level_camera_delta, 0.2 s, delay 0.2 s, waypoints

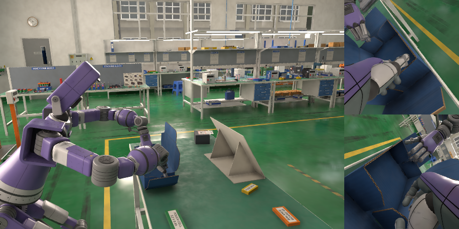R -51 625 1200, 34 92 20, -34 -8 94, 14, tips 17 26 106, 17 67 107, 6 44 79, -10 40 66. L -172 630 1457, 7 98 18, -31 -15 94, 0, tips 64 -96 80, 23 -81 105, 5 -84 111, -14 -78 105. Base. Camera 691, 0 24 97, 100 2 0

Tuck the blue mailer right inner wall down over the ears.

R487410438486504518499t500498500i500499500m500499495r500500500 L498508501503500500500t500500499i501498502m500500500r500499501 B500500500
